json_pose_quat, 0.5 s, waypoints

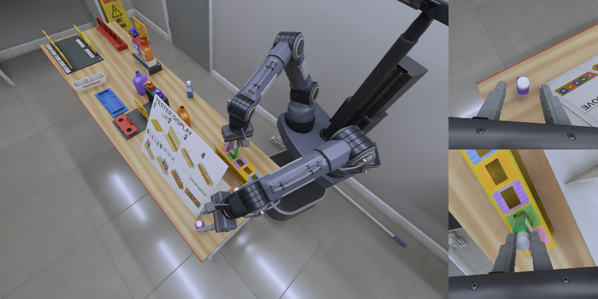R 522 -51 137, -1 0 -100, 99 -13 0, 19. L 745 180 143, 58 -15 -80, -25 -97 0, 46. Base. Camera 782 328 841, -25 -46 -85, -91 41 5
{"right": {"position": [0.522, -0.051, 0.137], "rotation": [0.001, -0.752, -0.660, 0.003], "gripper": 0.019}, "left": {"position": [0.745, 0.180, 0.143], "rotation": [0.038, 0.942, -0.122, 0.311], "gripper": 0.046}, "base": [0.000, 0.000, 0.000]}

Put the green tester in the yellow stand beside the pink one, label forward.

{"right": {"position": [0.522, -0.051, 0.109], "gripper": 0.013}}
